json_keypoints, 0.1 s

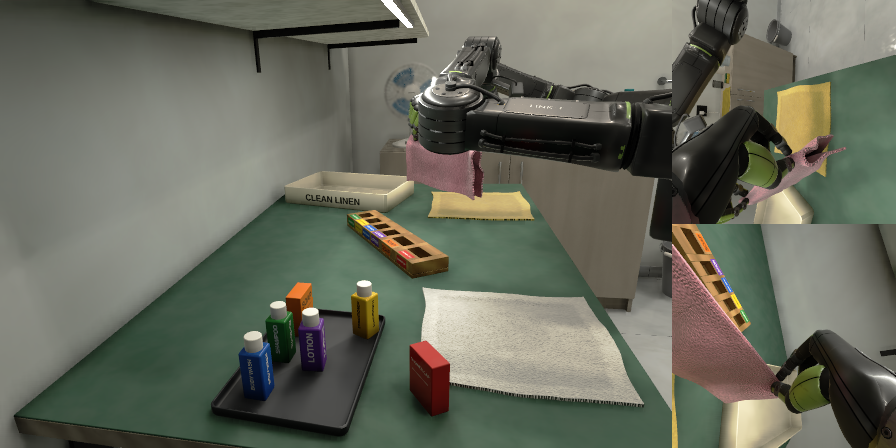R 678 -120 205, 46 0 -89, 26 96 14, 0, tips 17 36 123, 17 51 123, 7 45 63, -10 43 56, -22 42 51. L 481 -59 205, 46 -1 -89, 25 96 12, 0, tips 14 -38 123, 17 -53 123, 6 -45 63, -10 -43 56, -22 -42 51. Base. Camera -3 933 382, 65 -69 -32, -74 -67 -5
{"right": {"points": [623.0, -120.6, 311.5, 675.3, -129.9, 203.4, 680.5, -110.8, 206.1], "thumb": [16.6, 35.6, 123.4], "index": [16.9, 51.1, 123.4], "middle": [6.6, 44.6, 62.7], "ring": [-10.1, 43.4, 55.5], "little": [-22.0, 41.6, 50.8]}, "left": {"points": [425.8, -58.7, 312.0, 483.4, -49.8, 206.7, 478.4, -69.0, 204.2], "thumb": [13.7, -37.5, 122.7], "index": [16.9, -53.2, 123.2], "middle": [6.5, -44.9, 62.8], "ring": [-10.0, -43.0, 55.7], "little": [-21.9, -42.0, 50.8]}, "base": [0.0, 0.0, 0.000]}

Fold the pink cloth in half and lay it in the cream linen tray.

{"right": {"points": [622.7, -119.0, 311.4, 675.0, -128.7, 203.4, 680.2, -109.5, 206.1], "thumb": [21.7, 77.7, 98.4], "index": [26.1, 13.5, 97.1], "middle": [6.6, 44.6, 63.1], "ring": [-10.4, 43.0, 55.6], "little": [-21.4, 40.8, 51.6]}, "left": {"points": [424.5, -57.8, 311.0, 482.3, -49.0, 205.7, 477.2, -68.2, 203.2], "thumb": [21.1, -77.5, 98.7], "index": [24.7, -17.2, 99.0], "middle": [6.4, -44.7, 63.0], "ring": [-10.4, -42.6, 55.8], "little": [-21.2, -41.3, 51.4]}, "base": [8.9, -13.8, 0.018]}
